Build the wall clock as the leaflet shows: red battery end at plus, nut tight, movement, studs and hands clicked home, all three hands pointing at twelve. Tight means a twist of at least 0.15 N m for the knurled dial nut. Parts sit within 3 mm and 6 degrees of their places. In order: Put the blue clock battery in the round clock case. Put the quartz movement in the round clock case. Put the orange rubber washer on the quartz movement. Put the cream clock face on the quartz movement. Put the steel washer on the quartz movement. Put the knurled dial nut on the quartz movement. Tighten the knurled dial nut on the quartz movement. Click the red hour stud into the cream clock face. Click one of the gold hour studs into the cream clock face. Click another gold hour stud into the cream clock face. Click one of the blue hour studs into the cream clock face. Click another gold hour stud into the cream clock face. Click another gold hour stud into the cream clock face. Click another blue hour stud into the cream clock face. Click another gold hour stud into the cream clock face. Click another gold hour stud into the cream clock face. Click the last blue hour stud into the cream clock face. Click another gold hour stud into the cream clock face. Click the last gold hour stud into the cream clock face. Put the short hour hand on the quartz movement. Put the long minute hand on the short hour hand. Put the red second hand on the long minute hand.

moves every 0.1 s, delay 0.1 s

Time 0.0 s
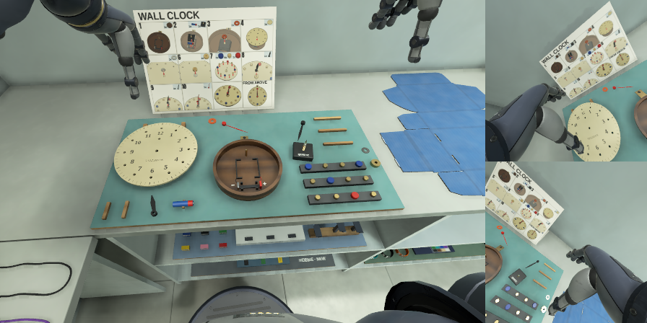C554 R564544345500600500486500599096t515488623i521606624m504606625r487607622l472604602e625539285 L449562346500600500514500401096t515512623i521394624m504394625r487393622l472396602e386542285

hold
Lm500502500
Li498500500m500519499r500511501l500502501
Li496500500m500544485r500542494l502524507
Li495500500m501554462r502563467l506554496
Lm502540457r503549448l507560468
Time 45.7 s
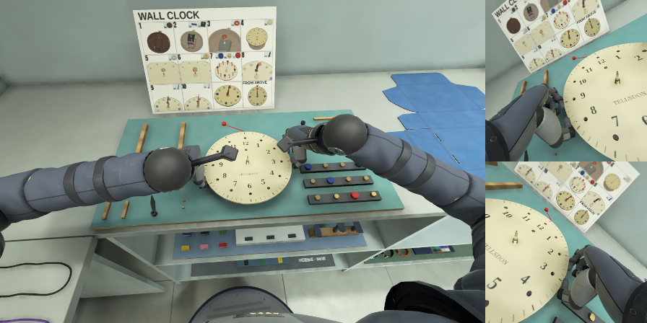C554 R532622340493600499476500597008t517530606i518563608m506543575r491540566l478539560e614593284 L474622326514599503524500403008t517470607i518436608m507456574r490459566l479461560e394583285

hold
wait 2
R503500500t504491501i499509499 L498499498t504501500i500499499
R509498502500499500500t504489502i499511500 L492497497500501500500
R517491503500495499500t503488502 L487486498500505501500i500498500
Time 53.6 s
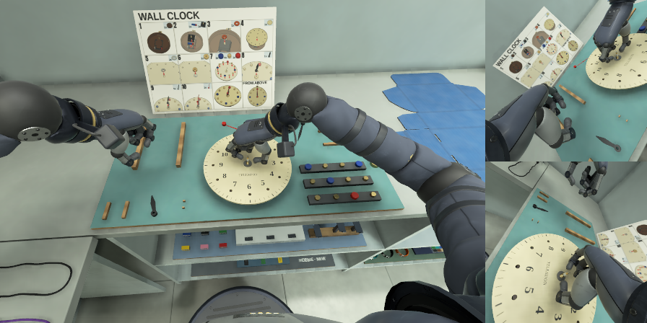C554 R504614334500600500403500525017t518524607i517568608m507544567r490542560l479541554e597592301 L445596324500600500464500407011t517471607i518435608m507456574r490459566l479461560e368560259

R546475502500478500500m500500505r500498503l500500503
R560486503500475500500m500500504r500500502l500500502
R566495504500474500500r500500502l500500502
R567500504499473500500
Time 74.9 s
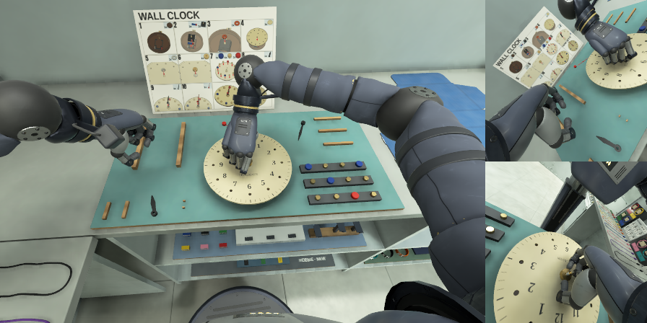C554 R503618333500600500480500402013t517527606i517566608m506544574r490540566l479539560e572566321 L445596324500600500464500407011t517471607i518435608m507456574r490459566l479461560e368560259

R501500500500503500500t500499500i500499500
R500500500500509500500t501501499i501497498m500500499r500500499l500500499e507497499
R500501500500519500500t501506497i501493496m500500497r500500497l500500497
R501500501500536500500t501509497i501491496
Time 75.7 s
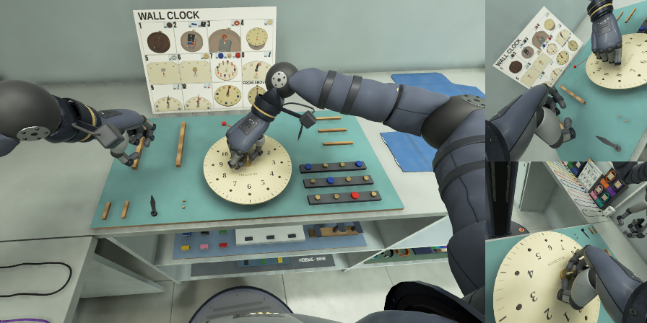C554 R503618334501600500413501450009t517529606i518564608m507544569r490540561l479539556e590566316 L445595324500600500464500407011t517471607i518435608m507456574r490459566l479461560e368560259

R502500500500545501500m500500497l500500498
R501500500500541501500m500500497r500501497l500500498
R501500499501540500500e513500491
R501500499501539500500m500500497r500501498l500501498e508513492
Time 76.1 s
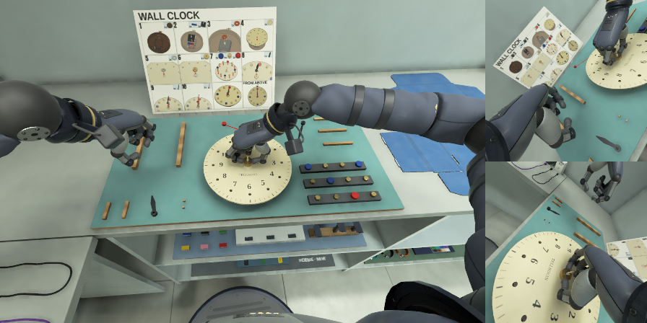C554 R503619334500600499401500515009t517530606i518564608m507544565r490540558l479540553e602563309 L445596324500600500464500407011t517471607i518435608m507456574r490459566l479461560e368560259

R501500499500540500500
R501500499500542500500
R501500499500544500500i501490496m500501499r500501499l500501499
R501500499500548499500
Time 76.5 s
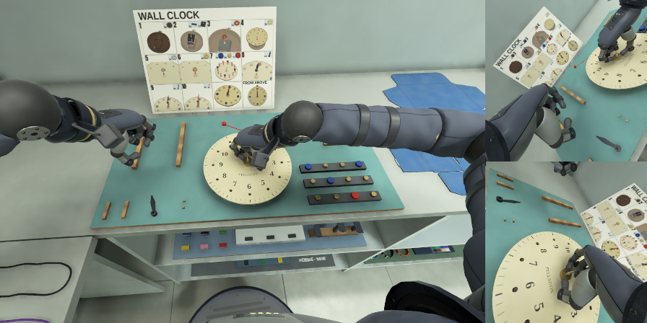C554 R504618334500600499427500569009t517530606i518564608m507544563r490541557l478541551e603568307 L445595324500600500464500407011t517471607i518435608m507456574r490459566l479461560e368560259

R501501499500554499500
R500500499501545499500t502509496r499502499
R500500500501523499500
hold
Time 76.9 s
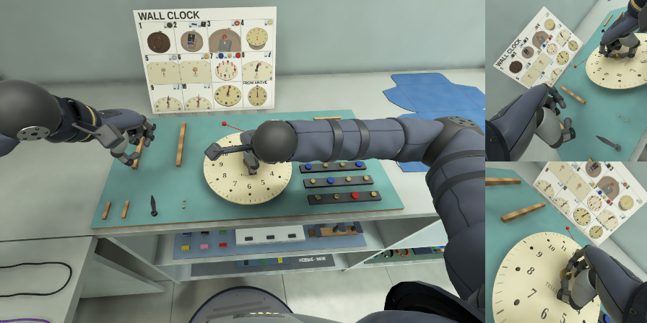C554 R504618333499600500485500599010t517529606i518564608m507545562r490543556l478542551e591575313 L445595324500600500464500407011t517471607i518435608m507456574r490459566l479461560e368560259

hold
hold
Rt500505498i501495498
R499500500500498499500t499500500i500499500
R499500501500490500500t500498500i500502500
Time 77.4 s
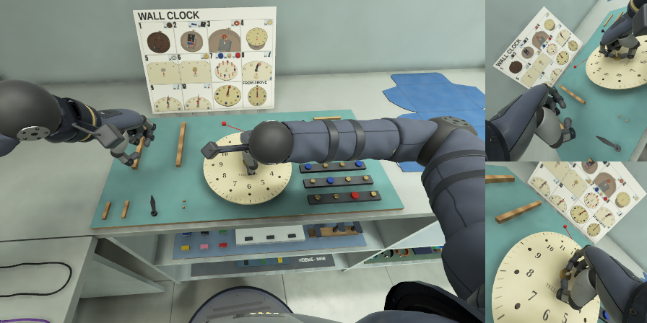C554 R504618333500600500486500599010t518529606i518564608m507545562r490543555l478542551e589576314 L445595324500600500464500407011t517471607i518435608m507456574r490459566l479461560e368560259

R500500501500480500500t500497500i500503500e519492493
R500500501500465500500t500497500
R500501500500452500500e534481485
R500500501500450500500t499500500i500501500m500499504r500499502l500499501e527475489
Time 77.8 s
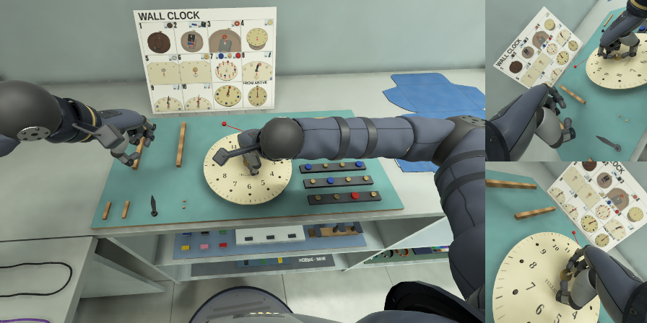C554 R504619334500600500465500594014t518527606i518566608m507545562r490543555l478542551e596573311 L445596324500600500464500407011t517471607i518435608m507456574r490459566l479461560e368560259

R500499501500454501500m500498507r500498506l501498505
R499499501499457501500m500499508r500499504l500499504
R499500501499459501500m500500506r501497504l500499503
R499499500500460501500m500501505r501498504l501498503
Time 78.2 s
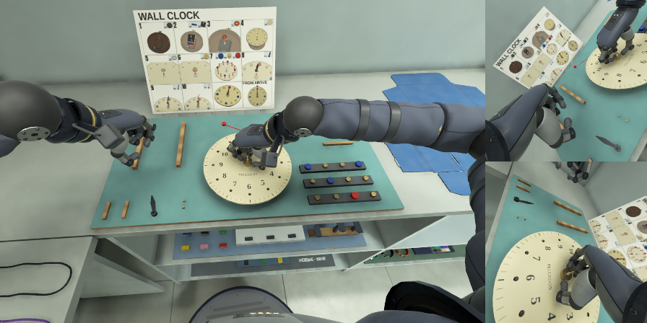C554 R504619334501600500409501542014t517526606i518567608m507543569r490542560l478540555e604565308 L445596324500600500464500407011t517471607i518435608m507456574r490459566l479461560e368560259

R499500500500460501500
R499500500500457500500r500500502l501499502e482500512
R499500499500454500500r499500502l500500501
R498499500500450500500l500501501
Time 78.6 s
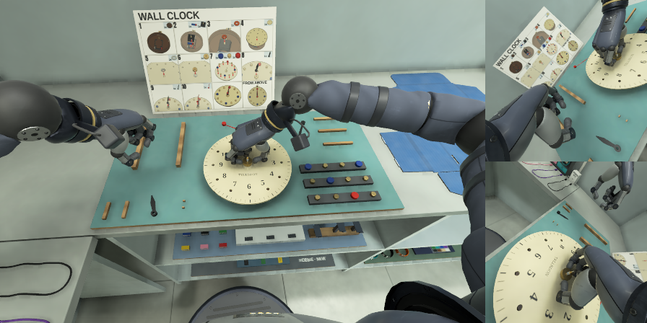C554 R503619334501600500402501482014t517526606i518568608m507544574r491539564l479538558e599564311 L445596324500600500464500407011t517471607i518435608m507456574r490459566l479461560e368560259

R498501499499445500500
R499500499499442500500r500501501l500501501e451501520
R500500498500441500500
R500499499500456500500
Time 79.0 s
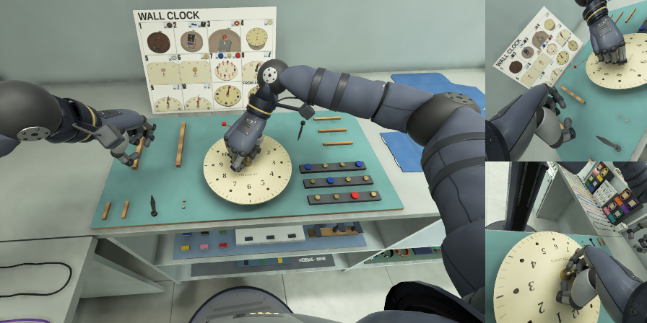C554 R503619333500600500444500417014t517526606i518568608m507544574r490540566l479539559e582566319 L445596324500600500464500407011t517471607i518435608m507456574r490459566l479461560e368560259

R500500499500480499500
hold
hold
hold
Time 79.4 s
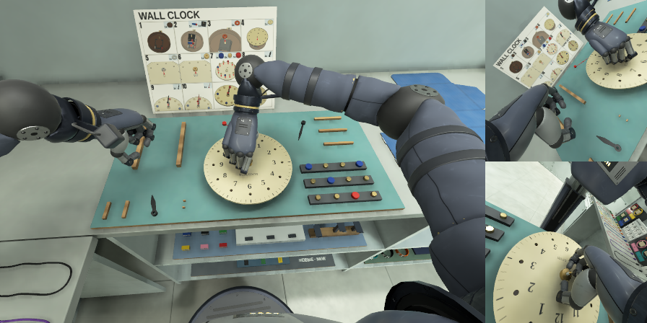C554 R503618333499600500480500402014t517526606i518568608m507544574r490540566l478539559e572566322 L445595324500600500464500407011t517471607i518435608m507456574r490459566l479461560e368560259

hold
R498500500t500505500i500494500
hold
R500500500500501500500t500503500i500494500
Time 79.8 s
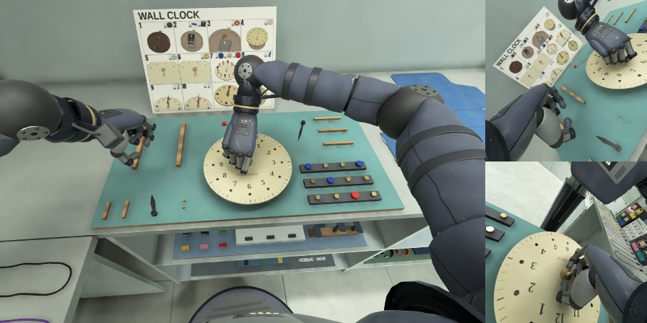C554 R503618333500600500480500402014t517526606i518567608m507544574r490540566l478539559e572566322 L445595324500600500464500407011t517471607i518435608m507456574r490459566l479461560e368560259

R500500500500503500500t500500499i500498498
R500500500500510500500t500504497i501495496m500500498r500500498l501500499e509498498
R500500500500519500500t501508496i502492495m500500497r500500497l501500497
R501500501501536500500t501509496i502492496m500500497r500500497
